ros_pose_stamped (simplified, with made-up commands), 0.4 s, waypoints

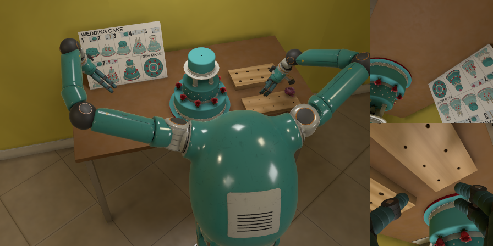R 502 -232 853, 19 34 -92, -88 48 -1, 59, tips 0 -39 145, 12 38 147, -12 38 147. L 449 540 1026, 25 -24 -94, 69 72 0, 126, tips 0 102 126, 12 -101 129, -12 -102 128. Base. Camera -754 281 2104, 65 -6 -76, -10 -99 0
right_pose: {position: {x: 0.5024, y: -0.2321, z: 0.8525}, orientation: {x: -0.503, y: 0.841, z: 0.097, w: 0.172}}
right_gripper: {position: 0.0593}
right_thumb: {thumb_x: 0.0000, thumb_y: -0.0387, thumb_z: 0.1454}
right_index: {index_x: 0.0115, index_y: 0.0377, index_z: 0.1465}
right_middle: {middle_x: -0.0115, middle_y: 0.0378, middle_z: 0.1469}
left_pose: {position: {x: 0.4494, y: 0.5399, z: 1.0261}, orientation: {x: 0.367, y: 0.913, z: -0.066, w: 0.164}}
left_gripper: {position: 0.1261}
left_thumb: {thumb_x: 0.0000, thumb_y: 0.1016, thumb_z: 0.1257}
left_index: {index_x: 0.0115, index_y: -0.1015, index_z: 0.1291}
left_middle: {middle_x: -0.0115, middle_y: -0.1023, middle_z: 0.1285}
base: {forward: 0.0000, left: 0.0000, turn_left: 0.000}

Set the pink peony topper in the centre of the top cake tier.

right_pose: {position: {x: 0.5469, y: -0.3869, z: 0.8166}, orientation: {x: -0.588, y: 0.771, z: 0.140, w: 0.200}}
right_gripper: {position: 0.0599}
right_thumb: {thumb_x: 0.0000, thumb_y: -0.0389, thumb_z: 0.1454}
right_index: {index_x: 0.0115, index_y: 0.0381, index_z: 0.1466}
right_middle: {middle_x: -0.0115, middle_y: 0.0386, middle_z: 0.1468}
left_pose: {position: {x: 0.4493, y: 0.5397, z: 1.0257}, orientation: {x: 0.367, y: 0.914, z: -0.065, w: 0.163}}
left_thumb: {thumb_x: 0.0000, thumb_y: 0.1019, thumb_z: 0.1251}
left_index: {index_x: 0.0115, index_y: -0.1028, index_z: 0.1289}
base: {forward: 0.0001, left: 0.0001, turn_left: 0.000}
